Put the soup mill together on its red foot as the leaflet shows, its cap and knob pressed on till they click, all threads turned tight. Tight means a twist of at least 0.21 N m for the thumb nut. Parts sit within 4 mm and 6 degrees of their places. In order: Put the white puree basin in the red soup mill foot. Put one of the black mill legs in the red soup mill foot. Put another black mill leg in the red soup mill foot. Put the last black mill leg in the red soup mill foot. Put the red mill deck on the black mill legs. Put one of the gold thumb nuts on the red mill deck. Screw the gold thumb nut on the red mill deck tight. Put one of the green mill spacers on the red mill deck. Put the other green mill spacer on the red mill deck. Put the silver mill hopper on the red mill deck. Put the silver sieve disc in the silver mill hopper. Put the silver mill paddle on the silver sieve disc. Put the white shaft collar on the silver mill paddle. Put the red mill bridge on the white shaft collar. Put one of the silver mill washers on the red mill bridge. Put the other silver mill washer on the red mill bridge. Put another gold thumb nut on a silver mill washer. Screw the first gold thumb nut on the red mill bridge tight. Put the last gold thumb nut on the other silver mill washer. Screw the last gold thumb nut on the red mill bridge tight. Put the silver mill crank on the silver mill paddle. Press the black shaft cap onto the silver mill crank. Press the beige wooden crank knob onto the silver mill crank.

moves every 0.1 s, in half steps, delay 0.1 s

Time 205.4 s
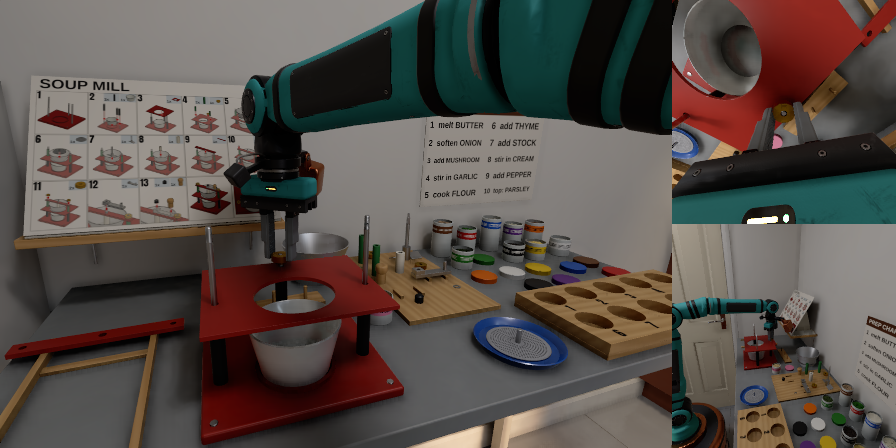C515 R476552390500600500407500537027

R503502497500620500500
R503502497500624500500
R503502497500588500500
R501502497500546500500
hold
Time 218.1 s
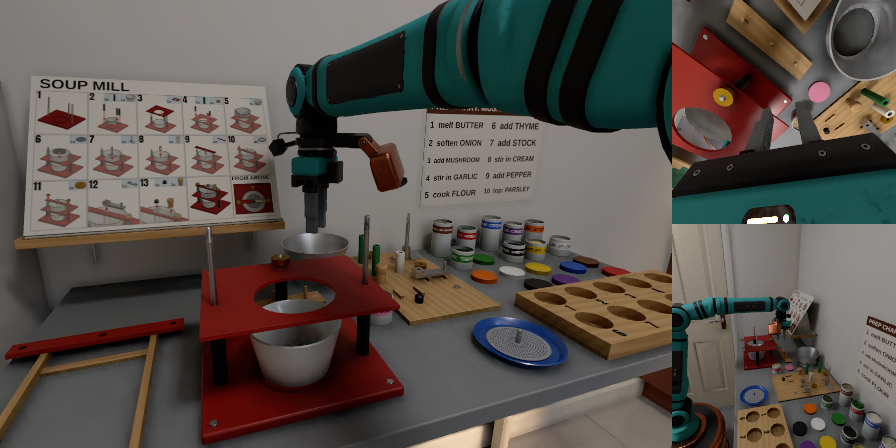C515 R491546411500600499531501595032

R578536603502522499500
R578536603500524500500
R578536603502524499500
R578536601502524499500
R576534598502522499500
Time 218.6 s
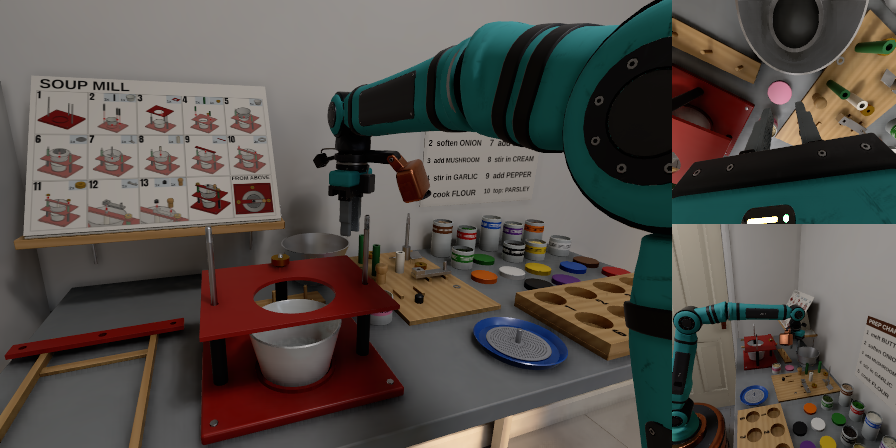C515 R509555436500600500548501588032

R571532593500522500500
R557532575500518500500
R542532554502512499500
R523522526502506499500
hold
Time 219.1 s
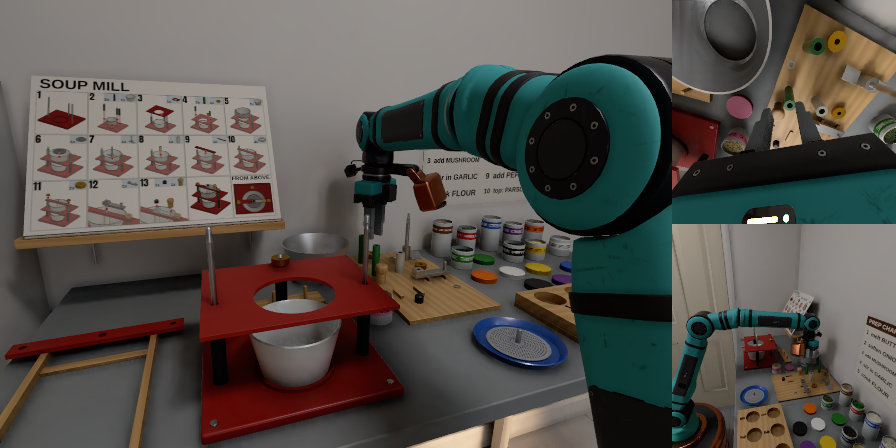C515 R522563453499600500559501580032

hold
hold
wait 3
R497496499
hold
hold
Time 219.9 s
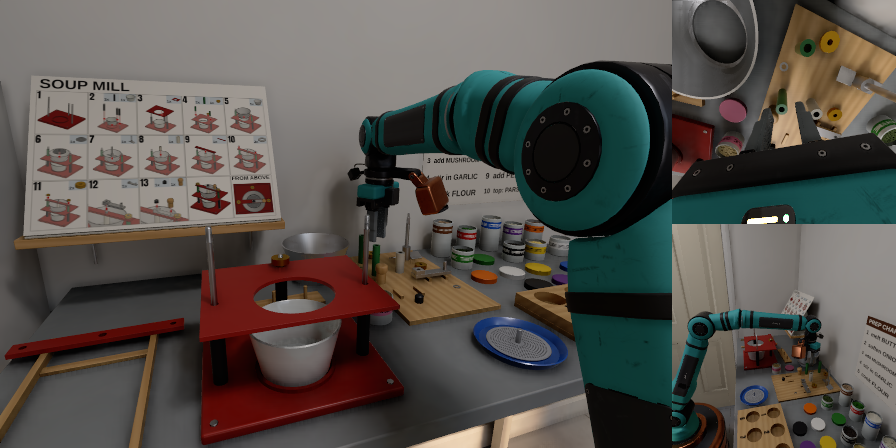C515 R522563454499600500560500580032

hold
hold
R501518491
R504536486499502498500
R504548486
R502544493
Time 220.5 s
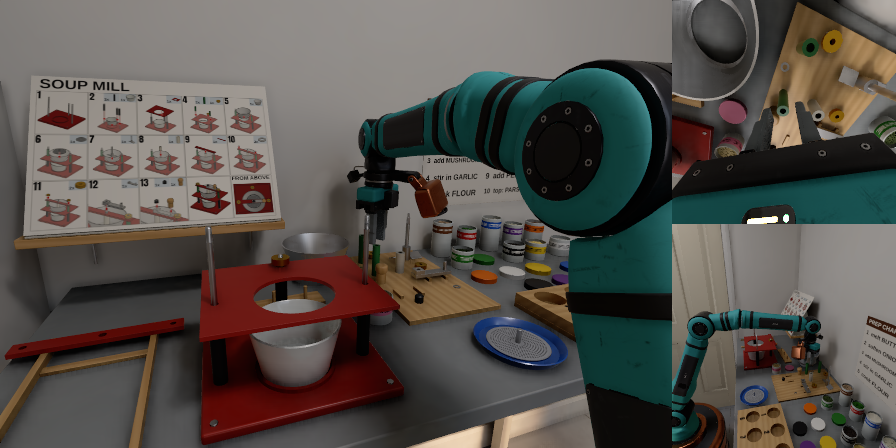C515 R523567453500600500560500580032

R501534497
R499524498
R501512497
hold
hold
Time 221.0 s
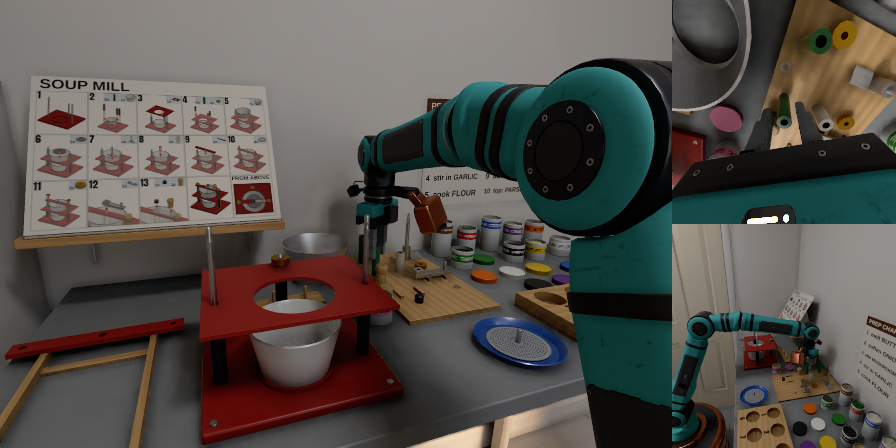C515 R523574452500600500560500580032

R499498498500500500468
hold
hold
hold
hold
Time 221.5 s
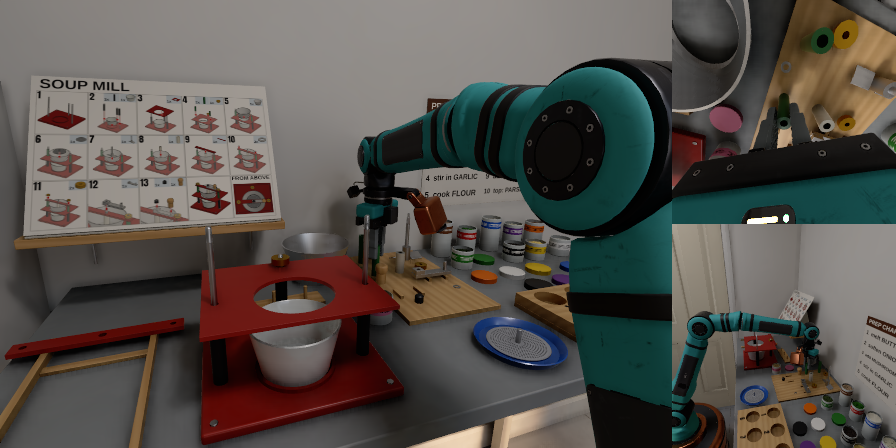C515 R523574452500600500560500580017

hold
R501466497
R500432494
R497402470
R490394442
R485400412
R482408395
